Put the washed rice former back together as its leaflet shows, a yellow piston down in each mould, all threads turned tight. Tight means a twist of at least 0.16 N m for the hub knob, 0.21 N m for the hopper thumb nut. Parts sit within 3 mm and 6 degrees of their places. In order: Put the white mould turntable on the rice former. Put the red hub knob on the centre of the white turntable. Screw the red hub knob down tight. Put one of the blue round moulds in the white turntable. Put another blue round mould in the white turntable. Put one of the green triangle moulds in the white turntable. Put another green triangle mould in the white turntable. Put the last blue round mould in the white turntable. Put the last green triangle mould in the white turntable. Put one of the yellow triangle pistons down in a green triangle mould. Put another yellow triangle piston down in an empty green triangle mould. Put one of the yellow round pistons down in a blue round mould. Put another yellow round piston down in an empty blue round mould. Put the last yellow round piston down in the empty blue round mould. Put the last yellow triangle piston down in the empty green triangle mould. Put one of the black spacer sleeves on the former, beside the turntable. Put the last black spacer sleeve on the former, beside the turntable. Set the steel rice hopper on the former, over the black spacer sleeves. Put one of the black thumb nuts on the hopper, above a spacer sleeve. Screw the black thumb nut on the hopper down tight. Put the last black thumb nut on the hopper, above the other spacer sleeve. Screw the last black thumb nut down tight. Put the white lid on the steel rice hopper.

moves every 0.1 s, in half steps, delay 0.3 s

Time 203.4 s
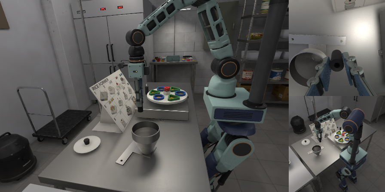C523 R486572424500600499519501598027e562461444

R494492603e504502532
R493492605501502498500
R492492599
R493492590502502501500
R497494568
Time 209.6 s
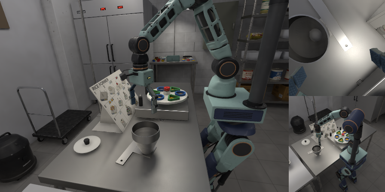C523 R491580406500600501428499569131e556464444

R505508447499476502500
R502506465499484502500
R501502484
hold
hold
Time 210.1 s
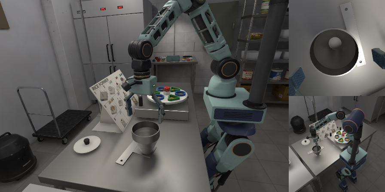C523 R492582390500600500412499548135e549468439

hold
hold
R499510502
R501520503500498500500
R502534501
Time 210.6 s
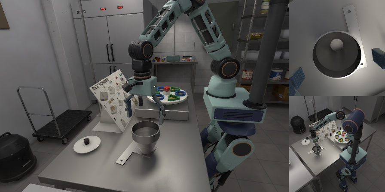C523 R492582389500600500412500548135e549468439

R500542500500498500500
R500544500500498500500
R500542500500498500500
R502538501
R500534500
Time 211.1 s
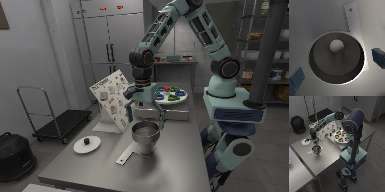C523 R492592389500600500411500546135e545471438

R500526500
R500518500
R500508500
hold
R500500500
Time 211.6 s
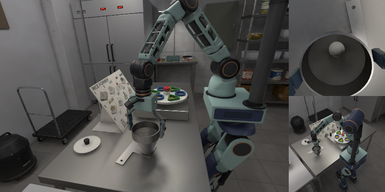C523 R492600390500600500411500546136e541474436

R500500500500500500460
R500500500500500500460
R500500500500500500460
R500500500500500500460
R500500500500500500490
R500500500500500500490
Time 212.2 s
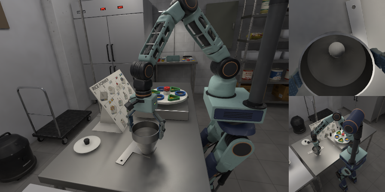C523 R492600389500600500411500546121e541474436

R500500500500500500490
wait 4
R500488500
R499472502
R500450510
R503432524499498502500
R507430546
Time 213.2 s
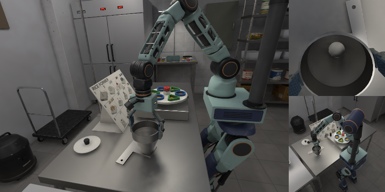C523 R492597390501600500411500546121e542473437

R512434567502496501500
R514440578503494499500
R515442584503494499500
R516442586502496501500
R514442585502496501500
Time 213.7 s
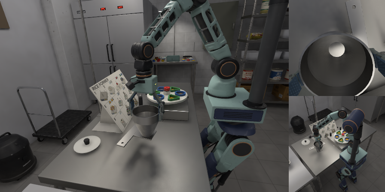C523 R494581403500600500410500543121e556464445

R514440585503494499500
R515444584503494499500
R516446586502496501500
R516448589502496501500
R515458593503494499500
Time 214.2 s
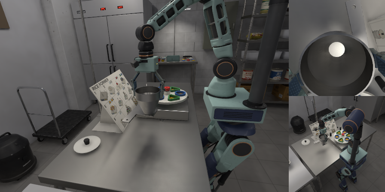C523 R498565426500600499407500538121e575457447

R514472595503494499500
R516484599502494501500
R518490600502494501500
R517492602502494501500
R517496602503494499500
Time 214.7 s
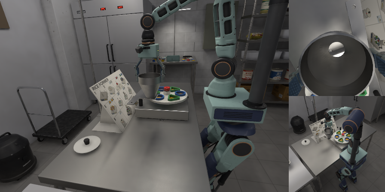C523 R503556452500600499405500533121e585455446

R519498603503494499500
R518498600502494501500
R515498593502494501500
R514500585502496501500
R509502560502498501500
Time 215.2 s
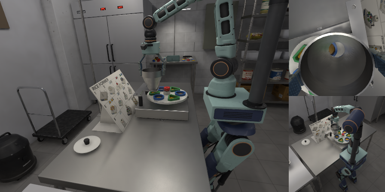C523 R508556480500600500404500527121e584455450

R508502535502498501500
R503500514
hold
hold
hold
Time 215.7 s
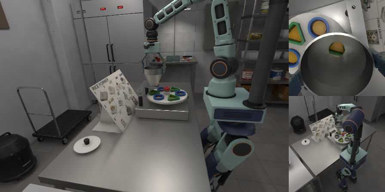C523 R510557494500600500403500524121e583456455

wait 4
R500500500
R501504498
R501510498
R501512498499498502500
R502514501
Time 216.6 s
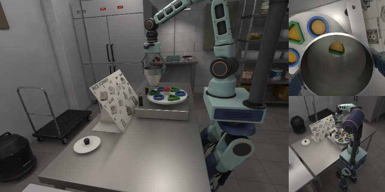C523 R510558494500600500403500524121e582456455

R502514501
R500514500
R501516498e498502513
R500518500
R500518500
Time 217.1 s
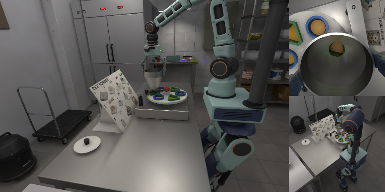C523 R510562494500600500403500523121e581456456

R499514497
R500508500
hold
hold
hold
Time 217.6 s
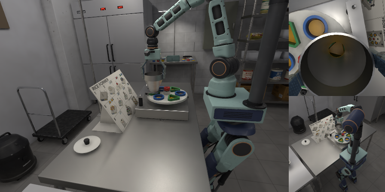C523 R510567494500600500403500523121e580457459

R500502500500500500516
hold
hold
hold
hold
hold
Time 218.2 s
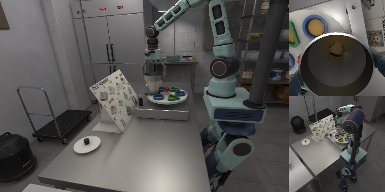C523 R510567494499600500403499523121e581457459

hold
hold
hold
hold
R500486500
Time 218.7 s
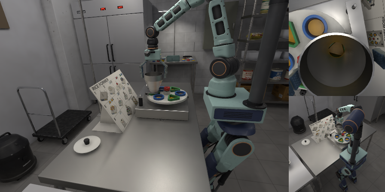C523 R510568494499600500403499523137e580457459

R500470500
R500450500
R497438505500502500487
R485438519498504499500
R469450537496508499463
R452468559494512501500
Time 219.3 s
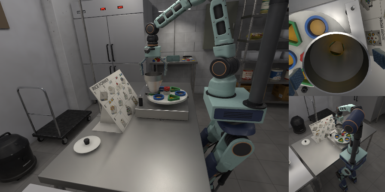C523 R510559495499600500403499523137e583456456

R440480575494516501460
R436488582494518501470
R435492584493518503464
R435494584495518504500
R432498584495518504481
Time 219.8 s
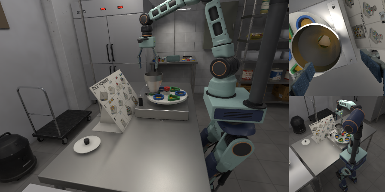C523 R499549509499600496406500534084e572462470

R433502583495518504500
R435506584497518505500
R439512577497516505500
R447522566497514505500
R464546545498510503500
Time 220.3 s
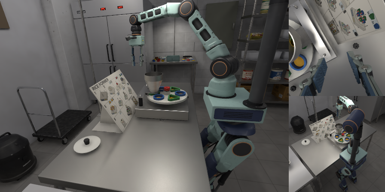C523 R481548532496599490413501549048e554480489

R480564525
R492574509
R496582502
R499584502
R499586502
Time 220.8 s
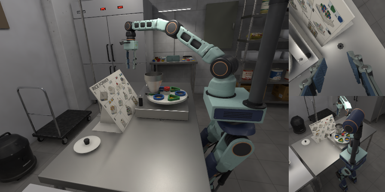C523 R471559544493599488418501557048e544497498

R499584502
R500584500
R500586500
R499584502
R499580502
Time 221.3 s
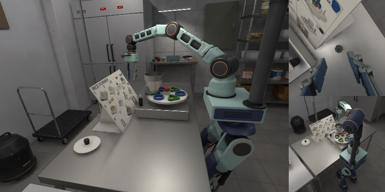C523 R471582545493599488418501557048e545500500

R500576500
R500556500
R497534501
R498516499
hold
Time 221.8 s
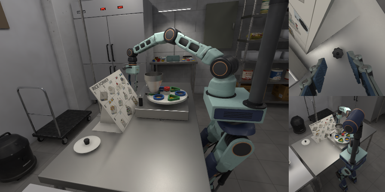C523 R471604545493599488418501557048e542507503

hold
R500510500
R499524497
R499538497500498500500
R499544497
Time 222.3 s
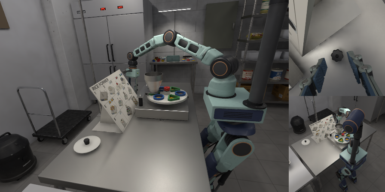C523 R470608545492599489418500557048e542508504

R498536499
R500522500
R500510500
hold
R500500500
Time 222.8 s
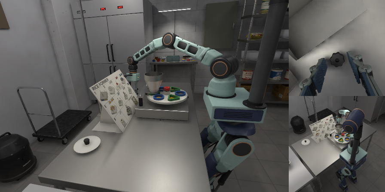C523 R470617544493599488417500556048e541513505

R500500500500500500460
R500500500500500500460
R500500500500500500460
R500498500500500500463
R500500500
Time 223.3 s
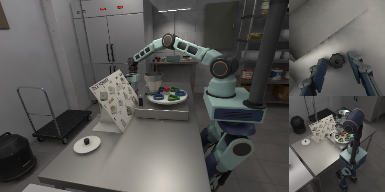C523 R470618544493599489417500556042e540513505

hold
hold
hold
R500486500
R500470500
R500446500
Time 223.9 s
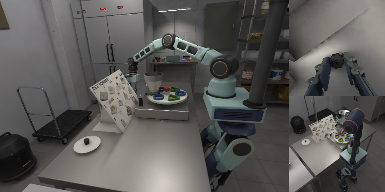C523 R470618544493599489417500556028e540513505

R500430500
R500416500
R501414498
R501408496
R502406490
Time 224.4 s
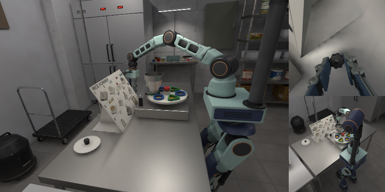C523 R470605544492599489417500556028e543505503

R504406476
R506408463
R510424444
R515446425
R518468408498502499500
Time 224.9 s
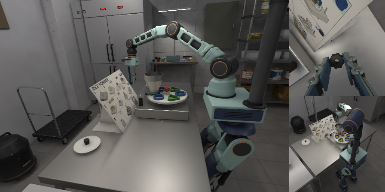C523 R471580541492599489417500556028e547493497

R519488396
R519500392
R521502393498502499500
R519500392
R519500392
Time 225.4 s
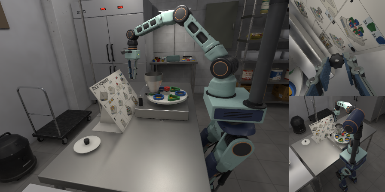C523 R475569517492599489418500557028e556475483

R519502392500502500500
R520504397
R518510410
R514518427
R508522454498500499500
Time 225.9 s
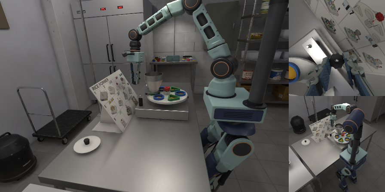C523 R480570488491599489419499559028e563464468

R503520478
R502512494498500499500
R500504500
hold
hold
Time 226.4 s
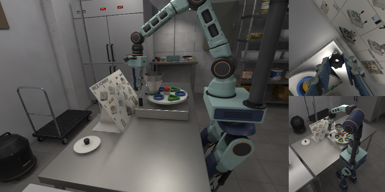C523 R483575474492599489419500559028e564463464

hold
hold
hold
R499500502
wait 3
R506502502
R510504502
R517506504
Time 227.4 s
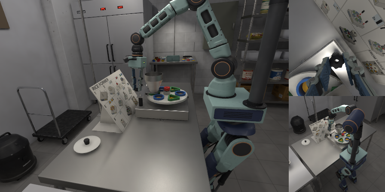C523 R483575474492599489419500559028e564463465

R519508504
R515512503
R509514501
R503514499
R500516500
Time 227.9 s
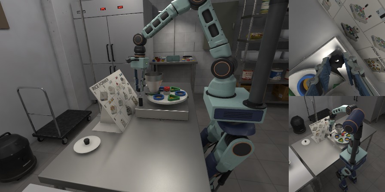C523 R487577475492599489419500559028e566462464

R500518500
R500518500
R500514500
R500510500
hold
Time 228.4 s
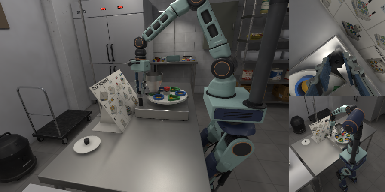C523 R487581475492599488419500559028e564463466

hold
R502504501500500500515
hold
hold
hold
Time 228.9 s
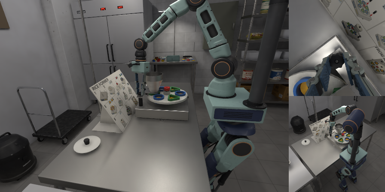C523 R487583475492599489419500559032e563464466

R498500499501498498500
R498498499505494496500
R498498499509488494500
R498498499513484492500
R498500499513484492500
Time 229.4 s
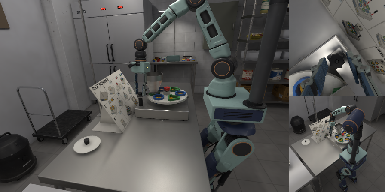C523 R487583475494599491417500556044e563464466

R498500496511486495500
R499500497508472498500
R500500500506444499500
R500500500501424498500
R499500502500416500500
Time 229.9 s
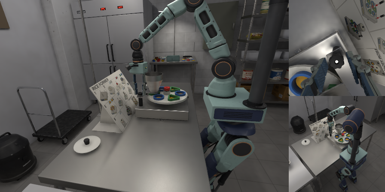C523 R487583474500600500409500542044e560465463

R500500500500436500500
R501500498500470500500
hold
hold
R500500500500500500460
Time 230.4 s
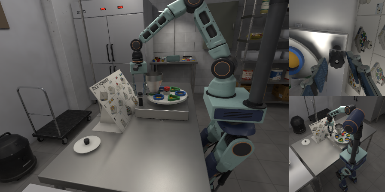C523 R487583474500600500401500485044e560465467

R500500500500500500460
R500500500500500500460
R500500500500500500462
hold
hold
hold
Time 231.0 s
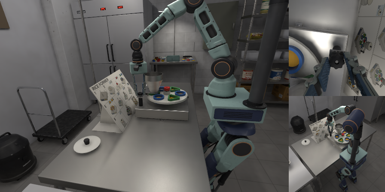C523 R487583474500600500401500485029e560465467

hold
R500500500500544500500
R500500500500588500500
R500500500500604500500
R500500500500606500500
R500500500500608500500
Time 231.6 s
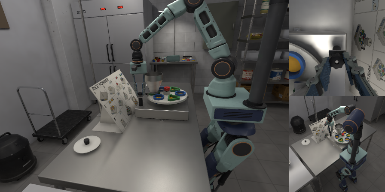C523 R487583474500600500401500517028e560465465

R500500500500608500500
R502500501500606500500
R502500501500606500500
R500500500500608500500
R500500500500606500500
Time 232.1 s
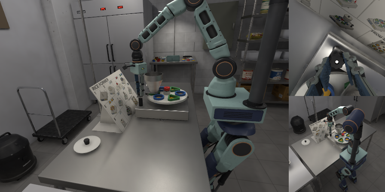C523 R487583474500600500461500592028e559464459

R500500500500604500500
R502500501500606500500
R502500501500606500500
R502500501500606500500e498500489
R502500501500604500500
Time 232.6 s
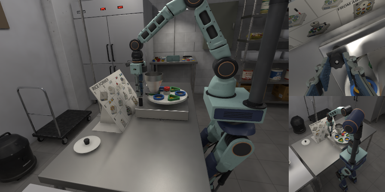C523 R487583474500600500557500582028e557464454

R502500501500608500500
R502500501500608500500
R502500501500606500500
R502498501500606500500
R502498501500606500500
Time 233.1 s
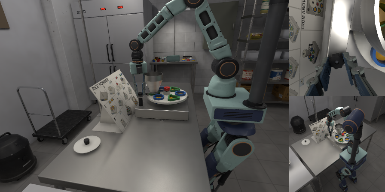C523 R487583474500600500600500496028e556464450

R502498501500606500500
R502498501500606500500
R502498501500606500500
R502498501500598500500
R502498501500562500500
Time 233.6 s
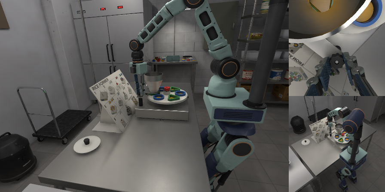C523 R487583474500600500551500414028e554465444

R502498501500524500500
hold
hold
R502498501500498500515
hold
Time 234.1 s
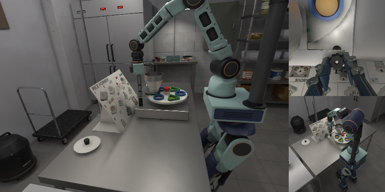C523 R487583474500600500505500400028e553465441

hold
hold
R498502499500496500500
R500500500500484500500
R499500502500464500500
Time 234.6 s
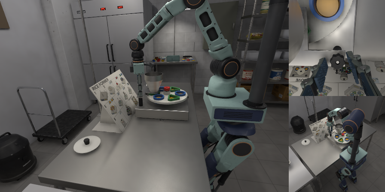C523 R487582474500600500505500400044e554465441

R499500502500432500500
R500500500500406500500
R500500500500394500500
R500500500500392500500
R500500500500392500500
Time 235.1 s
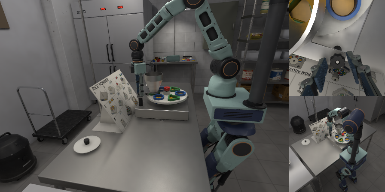C523 R487583474500600500552500414044e554465444

R500498500500392500500
R500500500500392500500
R500500500500390500500
R500500500500392500500
R500500500500392500500
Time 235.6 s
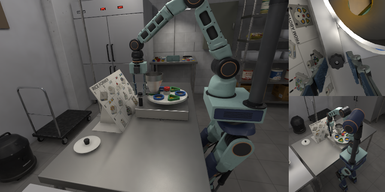C523 R487583474500600500600500500044e556464449

R500500500500394500500
R500500500500392500500
R500500500500390500500
R500500500500392500500
R500500500500392500500
